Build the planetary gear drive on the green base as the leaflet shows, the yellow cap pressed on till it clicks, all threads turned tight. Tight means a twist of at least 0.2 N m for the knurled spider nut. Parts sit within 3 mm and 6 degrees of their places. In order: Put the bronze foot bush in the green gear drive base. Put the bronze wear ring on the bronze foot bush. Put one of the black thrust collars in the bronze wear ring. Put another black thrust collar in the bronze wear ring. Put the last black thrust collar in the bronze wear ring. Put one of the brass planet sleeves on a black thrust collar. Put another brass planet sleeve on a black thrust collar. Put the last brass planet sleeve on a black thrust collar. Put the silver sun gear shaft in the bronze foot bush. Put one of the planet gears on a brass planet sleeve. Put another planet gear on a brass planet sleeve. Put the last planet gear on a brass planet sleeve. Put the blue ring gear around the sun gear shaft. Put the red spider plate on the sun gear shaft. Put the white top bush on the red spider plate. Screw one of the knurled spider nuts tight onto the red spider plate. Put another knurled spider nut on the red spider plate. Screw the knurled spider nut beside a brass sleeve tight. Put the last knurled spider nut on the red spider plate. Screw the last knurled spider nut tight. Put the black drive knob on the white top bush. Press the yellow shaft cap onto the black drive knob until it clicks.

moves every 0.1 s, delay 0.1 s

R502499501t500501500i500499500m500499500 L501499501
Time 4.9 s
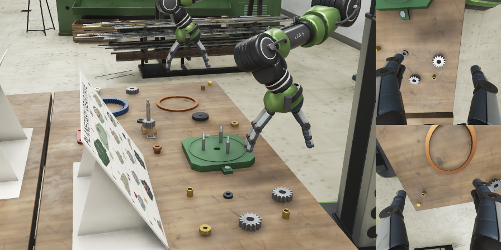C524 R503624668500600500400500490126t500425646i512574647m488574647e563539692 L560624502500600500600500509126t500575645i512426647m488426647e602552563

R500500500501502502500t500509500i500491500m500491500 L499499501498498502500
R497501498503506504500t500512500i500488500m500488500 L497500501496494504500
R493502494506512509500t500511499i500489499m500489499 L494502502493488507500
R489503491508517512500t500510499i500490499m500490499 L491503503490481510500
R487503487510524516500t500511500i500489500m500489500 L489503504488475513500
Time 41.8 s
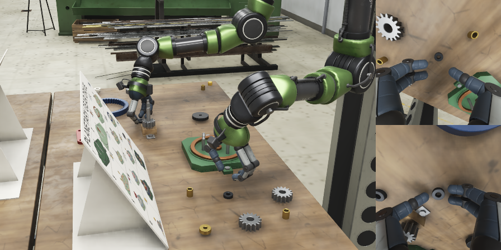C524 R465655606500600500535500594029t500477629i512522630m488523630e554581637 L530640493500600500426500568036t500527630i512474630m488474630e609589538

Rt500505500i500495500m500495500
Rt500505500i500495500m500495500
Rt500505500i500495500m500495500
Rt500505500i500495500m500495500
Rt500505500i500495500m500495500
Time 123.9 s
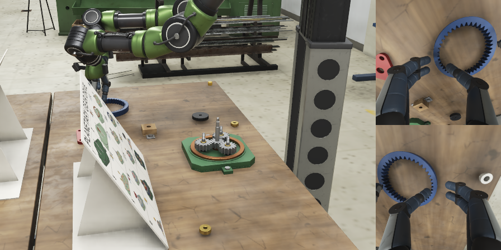C524 R426640652502600495465505594028t500477645i512522647m488522646e504572665 L427641616503600504538495592028t500522645i512478646m488477646e500569570

Lt500493498i500505499m500505499
Lt500499500i500501500m500500501
Lt500503501i500499501
hold
hold
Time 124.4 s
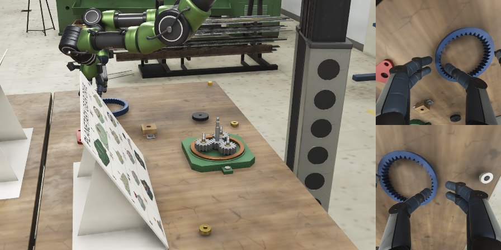C524 R426640652502600495465505594028t500477645i512522647m488522646e505572665 L425640616502600504538495592026t500522645i512479647m488478647e498567570

R501503497 Li500499500
R502508494 L501501499
R502514491 L503510500
R502517490501499500500 L504520500501499500500
R501519492 L504525500
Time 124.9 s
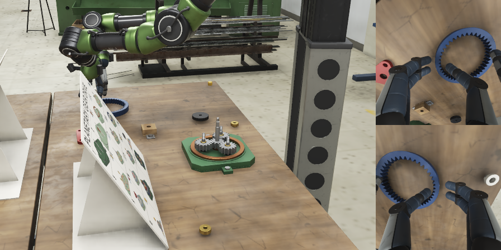C524 R426645649502600495465505594028t500477645i512522647m488522646e504571664 L426644616502600505538495592028t500523645i512478647m488478647e497566570

R501518495 L502523500
R502516498 L501517500
R502513500 L501512500
R502508500 L502507499
hold
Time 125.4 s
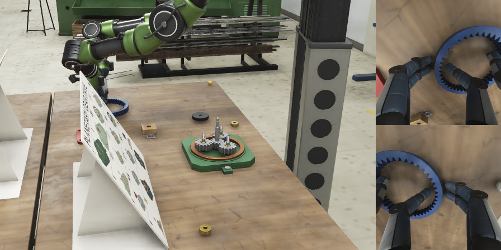C524 R426651648502600496465505593027t500477645i512521646m488521646e502570663 L426651617502600505537494593028t500523645i512478647m488478647e494563571

hold
L502501499
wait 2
Rt500505500i500496500m500496500 Lt500495500i500505500m500505500
hold
Rt500505500i500496500m500496500 Lt500495500
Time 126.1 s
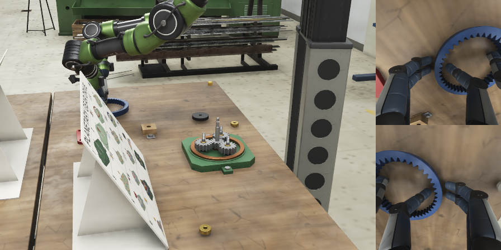C524 R426651648502600496465504593024t500479646i512520646m488520646e502570663 L426651617502600505537495593023t500521645i512480646m488480646e494563571

Rt500505500i500496500m500496500 Lt500495500i500504500m500504500
Rt500505500i500496501m500496501 Lt500495500i500504500m500504500
Rt500505500i500496501m500496501 Lt500495500i500504500m500504500
Rt500501500i500496500m500496500 Lt500498500i500504500m500504500
Ri500495500m500495500 Lt500499500i500499500m500499500
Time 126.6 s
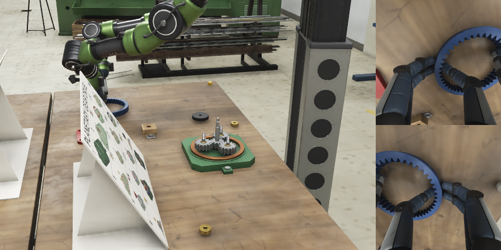C524 R426651648502600496465504593012t500485646i512515647m488515647e502570663 L426651617502600505537494593012t500514646i512486646m488486646e494563571

Rt500502500i500499500m500499500 Lt500492496i500505498m500505498
Rt500510496i500494498m500494498 Lt500483492i500511495m500511495
Rt500518492i500489495m500489495 Lt500478489i500517493m500516493
Rt500523488i500484493m500484493 Lt500480490
R503494499m500484493 L503493499
R504483499 L504483499i500515494
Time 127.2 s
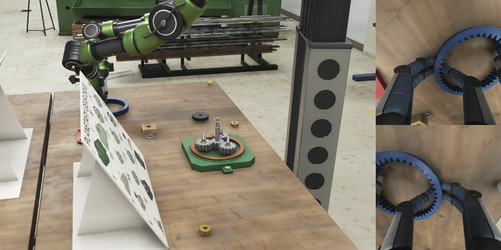C524 R426652648502600496465504593008t500487645i512512646m488512646e502570663 L426652617502600505537494593008t500512644i512487645m488487645e494564571

R513473497499501500500 L512473497
R527469494 L526469494500501501500
R543470491500502500500 L541470490500502500500
R552474488500502500500 L550474488500503500500
R555479488500502500500 L552478488
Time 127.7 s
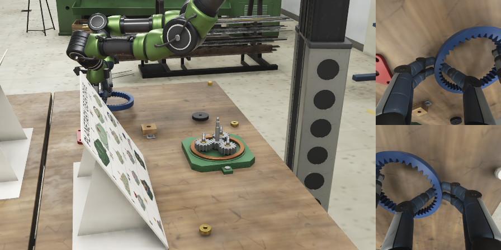C524 R436642647501600495466505594008t500487645i512512646m488512646e518580662 L435642615502600505539495592008t500512644i512487645m488487645e511577566

R555482488500502499500 L552482488500502499500
R554484488500502499500 L551484488500502499500
R554484488500503499500 L551484488500503499500
R555484488499503499500 L552484488
R556483488 L553483488500503499500
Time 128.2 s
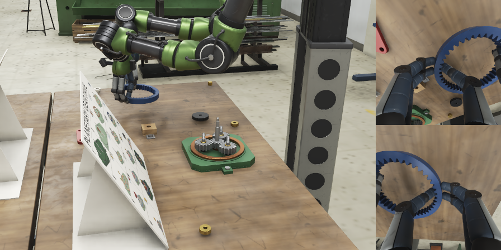C524 R459634642501600496469504595008t500487645i512512646m488512646e542588661 L457634611502600505542495591008t500512644i512487645m488487645e532586560

R556483488499502499500 L554483488
R555483488500502499500 L553483488500503500500
R555484488500503499500 L553484488
R555484488 L552484488500503499500
R555484488500503500500 L552484488
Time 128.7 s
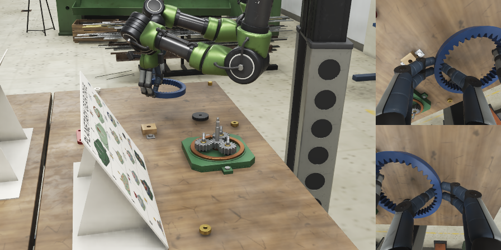C524 R483628638501600496473504596008t500487645i512512646m488512646e565589661 L480628606501600505545495589008t500512644i512487645m488487645e551589553

R555483488 L552483488500503499500
R555483488499503499500 L553483488
R555483488 L553484488500502499500
R551485489499502499500 L548485489500502499500
R543487491 L540487490500502499500
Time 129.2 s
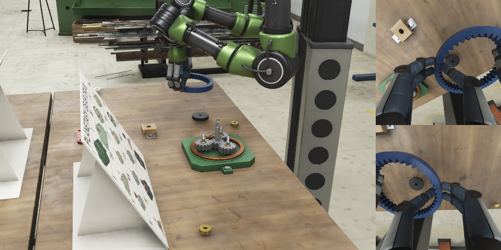C524 R507621633501600495476505597008t500487645i512512646m488512646e587585665 L502621602502600505548495587008t500512644i512487645m488487645e568588544

R530490494500501500500 L528491493
L515495496
R506498499500501499500
hold
hold
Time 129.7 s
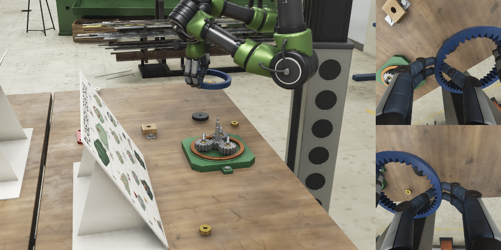C524 R517618632501600496477505597008t500487645i512512646m488512646e594582668 L512618600502600505550495587008t500512644i512487645m488487645e573587540

L500499500
B500501501
B500507509
B501519523
B501532540
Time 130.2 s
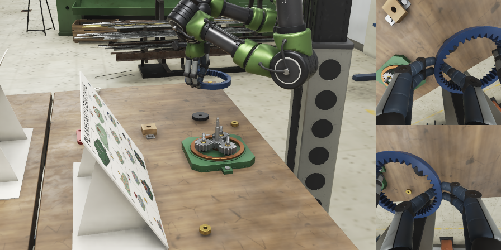C524 R516618630501600495476505597008t500487645i512512646m488512646e592582665 L512618598502600504548495588008t500512644i512487645m488487645e575587537

B501544554
B500552563
B500556568
B500555568
B500551564
